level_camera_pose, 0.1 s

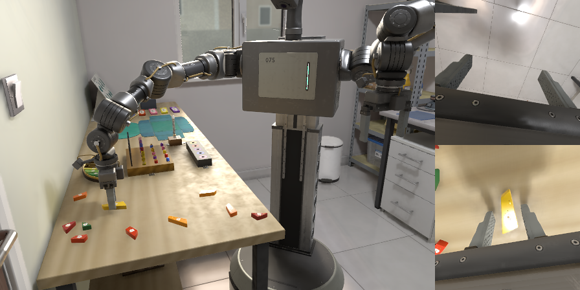R -344 491 901, 0 100 0, -28 0 96, 44. L 444 277 848, 0 100 0, 96 0 28, 110. Base. Camera 515, -1 33 94, 100 3 0
R414623475500600500472500596044 L611569462500600500596500528110 B500500500

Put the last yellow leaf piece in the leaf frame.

hold
